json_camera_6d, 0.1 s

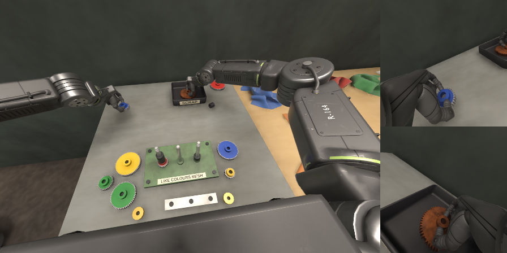R -11 -178 679, -28 64 71, -32 -76 56, 15, tips 15 20 91, 14 57 92, 5 38 53, -8 36 47, -18 35 43. L -274 -83 525, 28 50 82, 31 77 -57, 12, tips 15 -22 91, 14 -56 92, 6 -38 53, -9 -36 47, -18 -35 43. Base. Camera 454, 0 -59 -80
{"right": {"position": [-0.011, -0.178, 0.679], "rotation": [-0.905, 0.066, -0.421, -0.317, -0.765, 0.561], "gripper": 0.015, "thumb": [0.015, 0.020, 0.091], "index": [0.014, 0.057, 0.092], "middle": [0.005, 0.038, 0.053], "ring": [-0.008, 0.036, 0.047], "little": [-0.018, 0.035, 0.043]}, "left": {"position": [-0.274, -0.083, 0.525], "rotation": [0.911, -0.408, -0.059, 0.306, 0.765, -0.566], "gripper": 0.012, "thumb": [0.015, -0.022, 0.091], "index": [0.014, -0.056, 0.092], "middle": [0.006, -0.038, 0.053], "ring": [-0.009, -0.036, 0.047], "little": [-0.018, -0.035, 0.043]}, "base": [0.000, 0.000, 0.000]}

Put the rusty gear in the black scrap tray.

{"right": {"position": [-0.011, -0.184, 0.670], "rotation": [-0.902, 0.073, -0.425, -0.325, -0.762, 0.560], "gripper": 0.026, "thumb": [0.013, 0.011, 0.092], "index": [0.013, 0.067, 0.092], "middle": [0.005, 0.037, 0.058], "ring": [-0.008, 0.036, 0.050], "little": [-0.018, 0.034, 0.046]}, "left": {"position": [-0.274, -0.084, 0.525], "rotation": [0.911, -0.409, -0.059, 0.307, 0.765, -0.566], "gripper": 0.000, "thumb": [0.016, -0.036, 0.084], "index": [0.017, -0.042, 0.085], "middle": [0.006, -0.038, 0.053], "ring": [-0.009, -0.036, 0.047], "little": [-0.018, -0.036, 0.043]}, "base": [0.000, 0.000, 0.000]}
